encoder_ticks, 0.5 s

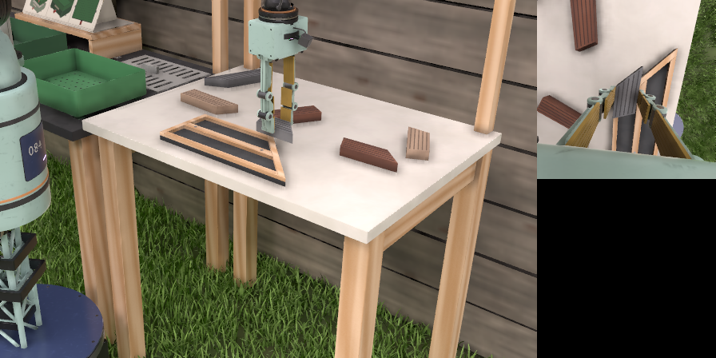R joints -6 38 115 -1 27 42, 726 71 93, 2 -1 -100, -57 -82 -1, 54. Torso joints 163. Base. Camera 899 -1517 726, -11 89 -45, 99 13 2
1980,2478,3351,2037,2350,2523,54,163,0,0,2048

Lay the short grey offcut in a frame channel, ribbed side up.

1949,2461,3424,2057,2308,2500,44,163,0,0,2048
